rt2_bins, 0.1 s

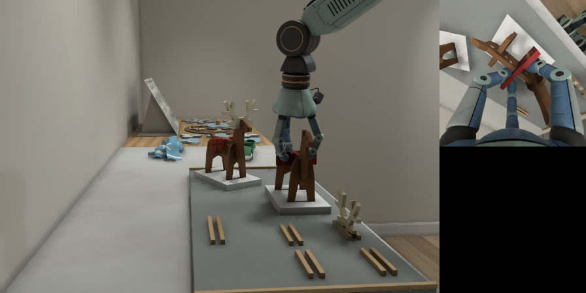R 406 -323 133, 0 -12 -99, -18 98 -12, 26, tips 0 -10 148, 29 16 146, -18 8 146. Camera 612 585 322, -5 -98 -19, -100 5 0

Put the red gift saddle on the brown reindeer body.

0 128 128 128 128 128 128 201 128 122 129 134 132 129 124 132 128
